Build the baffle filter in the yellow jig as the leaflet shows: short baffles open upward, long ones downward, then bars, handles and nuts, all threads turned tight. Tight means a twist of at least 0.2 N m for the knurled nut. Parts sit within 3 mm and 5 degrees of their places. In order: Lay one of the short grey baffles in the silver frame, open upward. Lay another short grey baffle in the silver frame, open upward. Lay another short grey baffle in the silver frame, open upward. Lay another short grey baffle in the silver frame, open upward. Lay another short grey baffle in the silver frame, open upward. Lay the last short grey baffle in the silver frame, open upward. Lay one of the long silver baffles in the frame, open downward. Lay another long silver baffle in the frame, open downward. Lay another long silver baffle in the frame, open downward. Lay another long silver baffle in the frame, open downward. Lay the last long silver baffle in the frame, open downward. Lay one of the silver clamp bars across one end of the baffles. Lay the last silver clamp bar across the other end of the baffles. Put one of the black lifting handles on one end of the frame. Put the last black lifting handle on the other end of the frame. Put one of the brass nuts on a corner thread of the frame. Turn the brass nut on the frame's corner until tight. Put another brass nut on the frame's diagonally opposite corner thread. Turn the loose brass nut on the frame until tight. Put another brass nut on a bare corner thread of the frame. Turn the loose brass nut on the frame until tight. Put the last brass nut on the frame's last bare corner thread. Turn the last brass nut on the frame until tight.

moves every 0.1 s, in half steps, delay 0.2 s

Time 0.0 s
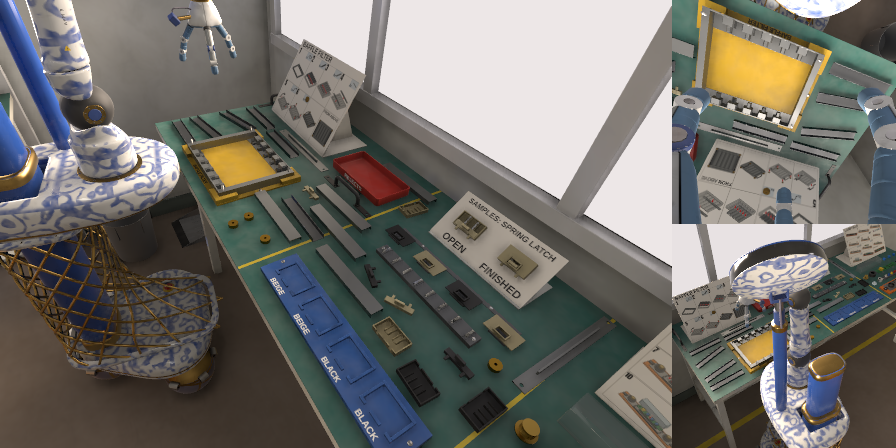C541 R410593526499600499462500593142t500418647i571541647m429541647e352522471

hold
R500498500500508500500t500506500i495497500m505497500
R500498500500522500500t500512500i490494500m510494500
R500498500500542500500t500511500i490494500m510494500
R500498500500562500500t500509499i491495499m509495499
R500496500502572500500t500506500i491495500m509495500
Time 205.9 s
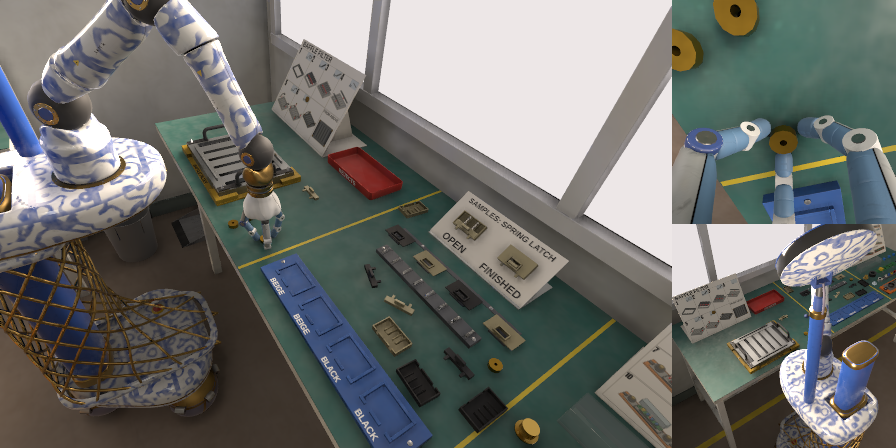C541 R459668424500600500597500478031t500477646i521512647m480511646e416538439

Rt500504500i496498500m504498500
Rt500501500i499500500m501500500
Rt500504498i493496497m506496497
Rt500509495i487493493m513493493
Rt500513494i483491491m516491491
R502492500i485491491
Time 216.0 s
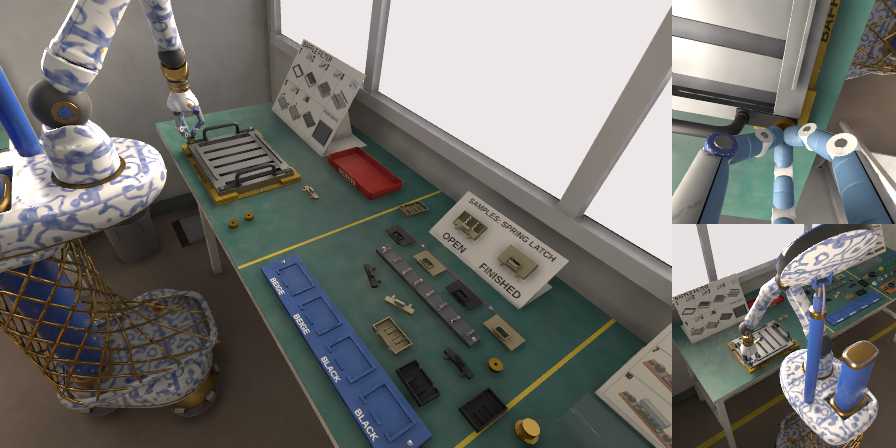C541 R383655530500600500401501487000t500492644i507504644m493504644e390528480

R496504499498620502500t500512493i483491488m517491488
R496506499500620502500t500495503i504503503m495503503
R498506500500620502500
R498506500500620502500
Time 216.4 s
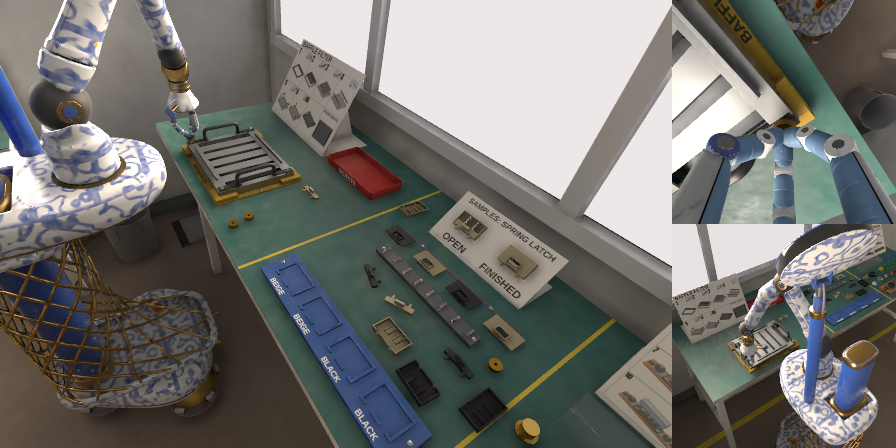C541 R383655529500600500425500567000t500493644i506503644m495503644e382525483

R500506498500620502500i503502502
R500506498500620502500t500495503i504502502m497502502
R498506498500622502500t500494503i504503502
R498508500500622500500i504503503m496502503
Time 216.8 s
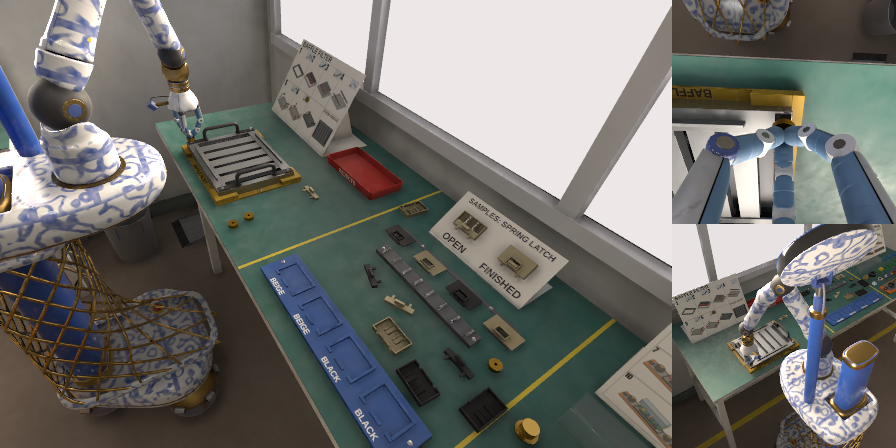C541 R383655529500600500513500599001t500492645i507504645m493505645e374524486

R498508500500620500500t500493504i504503503
R498508500500620502500t500493504i505503503m495502503
R500508498500620502500t500492504
R500508500500620500500i506504503m494502503
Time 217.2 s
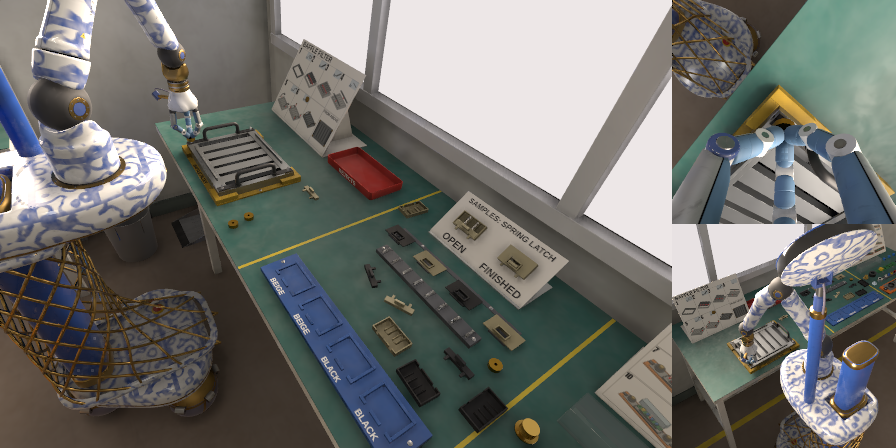C541 R383655529500600500577500563002t500491645i508504645m492505645e368524488

R498508500500594500500t500491504
R498508500500546500500t500491504m493502503
Rt500490504i505504503
R500510500500502500500i505504503m493502503
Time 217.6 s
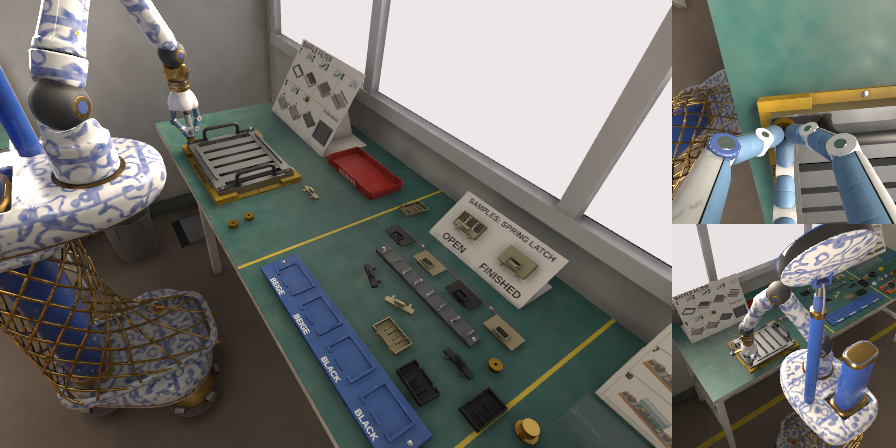C541 R383655529500600500599500485004t500491646i509505646m492506646e362524490

Rt500490504m493502503
Rt500490504i505505503m493502503
R500500502t500490504m492502503
Rt500489504
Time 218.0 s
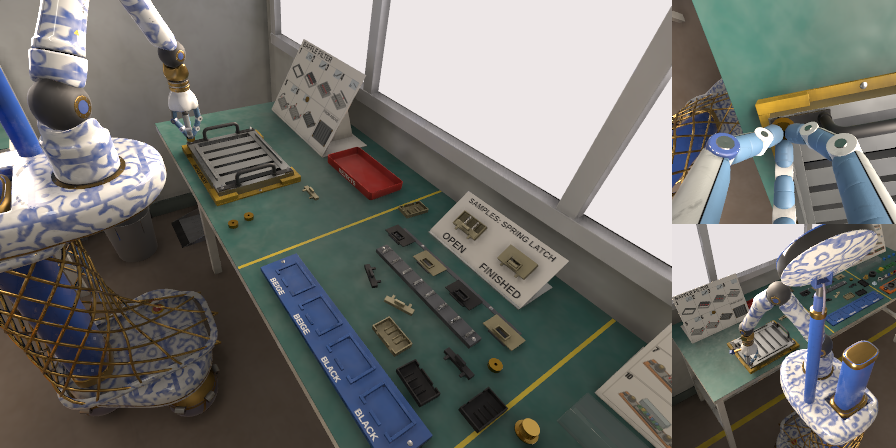C541 R383655529500600500599500484005t500490646i510505646m491505646e362524490

Ri504503502
Rt500504498i498498499m497502502
Rt500508497i496497498
R500502498i496497498m498502502
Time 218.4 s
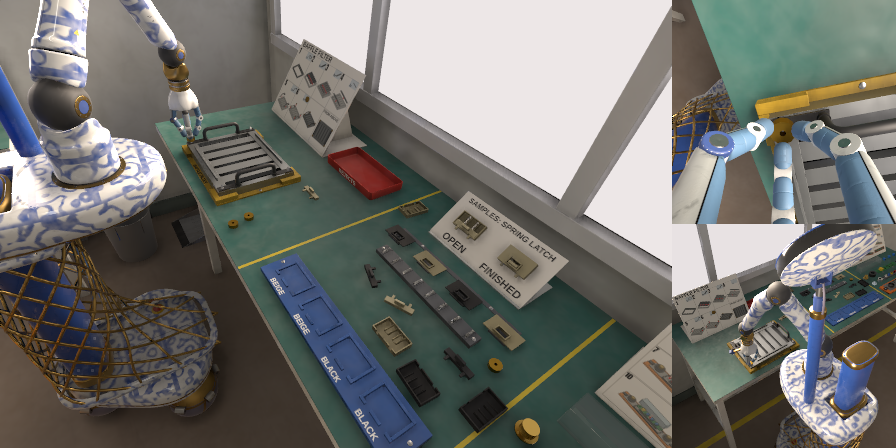C541 R383654530500600500599500484018t500480650i514509649m487506647e362524490

R498500498t500504499
R498498498500484500500m498502501
R498498498500442500500m499501501
R500500500500406500500
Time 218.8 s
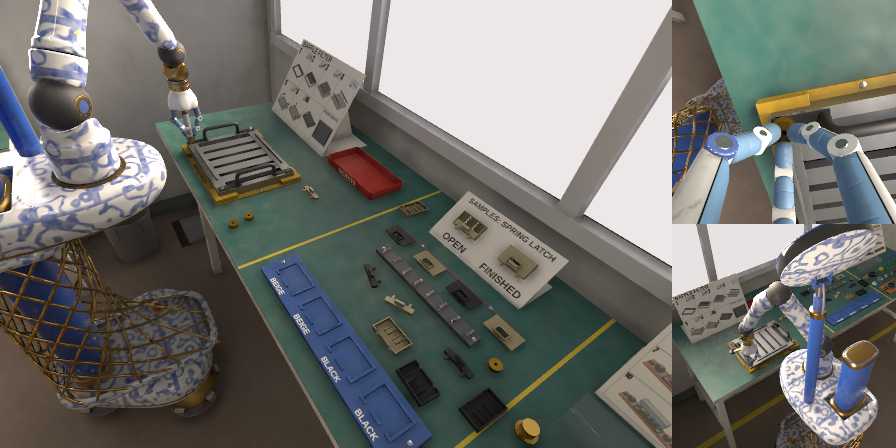C541 R383654529500600500599500485009t500488647i510506647m488507648e361524490

R500500500500392500500m503499499
R500500500500390500500m503498498
R500498500500390500500
R500498502500390500500m503499498
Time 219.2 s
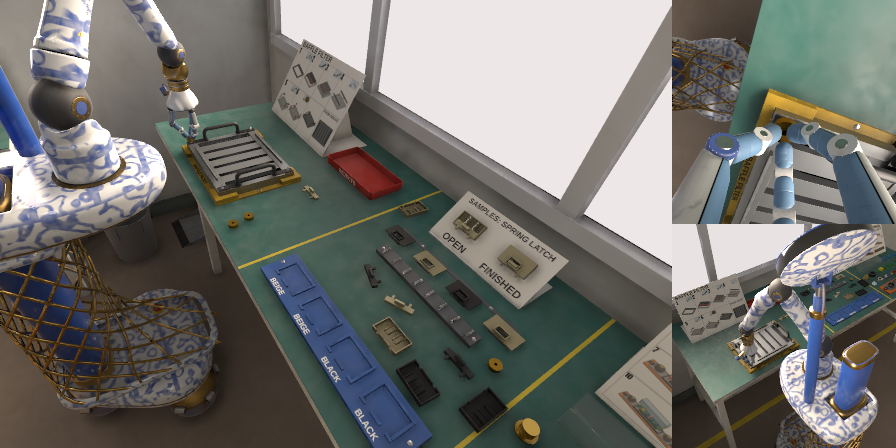C541 R383654529500600500582500558009t500488647i510506647m487506648e367523487

R500500500500390500500
R500500500500390500500
R500500500500390500500
R500500500500390498500
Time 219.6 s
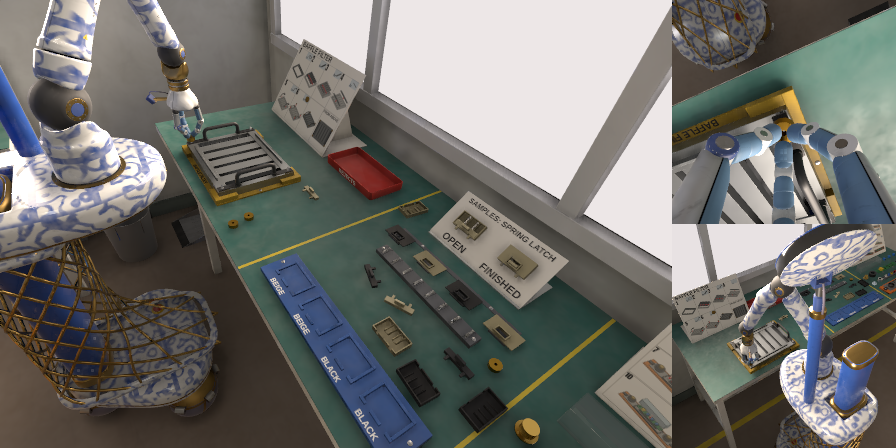C541 R383654529500600500525500597007t500488647i510506647m490505647e372523486

R500500500500390498500
R500500500500390500500
R500500500500390500500
R500500500500390500500
